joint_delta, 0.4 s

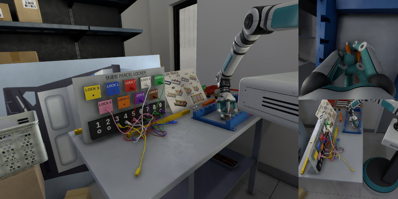R joints 16 74 62 5 75 7, 572 -129 14, -48 23 -85, 76 -37 -53, 25, tips 0 17 121, 18 -4 148, -15 -21 74, 12 -15 97, -18 -5 149. Torso joints 765. Base. Camera -130 504 386, 94 -23 -27, -26 -96 -7

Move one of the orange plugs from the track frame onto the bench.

R500501502500497501507t500511482i484503492m502502515r500498496l516504493
